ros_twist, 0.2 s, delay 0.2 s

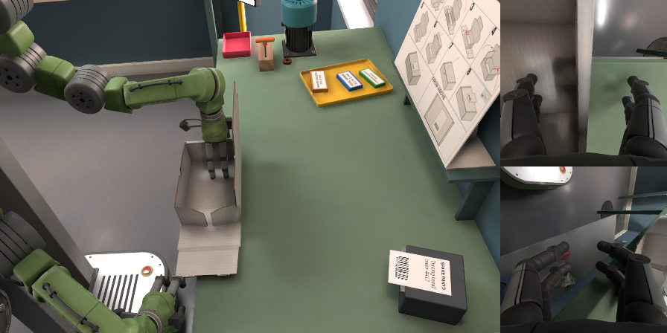R 415 -248 781, 8 70 -71, 8 71 70, 41, tips 19 -29 146, 18 28 146, -18 28 147, -18 -28 146. L 511 156 839, 0 8 -100, 0 100 8, 126, tips 19 74 147, 18 -77 145, -18 -77 145, -18 74 147. Base. Camera 654 -667 1633, -5 69 -72, 100 -1 -8

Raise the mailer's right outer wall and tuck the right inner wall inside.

right_twist: {linear: {x: 0.000, y: 0.043, z: 0.103}, angular: {x: 0.04, y: -0.01, z: 0.01}}
right_gripper: {position: 0.041}
right_thumb: {thumb_x: 0.000, thumb_y: 0.000, thumb_z: 0.000}
right_index: {index_x: 0.000, index_y: 0.000, index_z: 0.000}
right_middle: {middle_x: 0.000, middle_y: 0.000, middle_z: 0.000}
right_ring: {ring_x: 0.000, ring_y: 0.000, ring_z: 0.000}
left_twist: {linear: {x: 0.000, y: 0.000, z: 0.000}, angular: {x: 0.00, y: 0.00, z: 0.00}}
left_gripper: {position: 0.126}
left_thumb: {thumb_x: 0.000, thumb_y: 0.000, thumb_z: 0.000}
left_index: {index_x: 0.000, index_y: 0.000, index_z: 0.000}
left_middle: {middle_x: 0.000, middle_y: 0.008, middle_z: 0.007}
left_ring: {ring_x: 0.000, ring_y: 0.000, ring_z: 0.000}
cmd_vel: {linear: {x: 0.000, y: 0.000}, angular: {z: 0.00}}
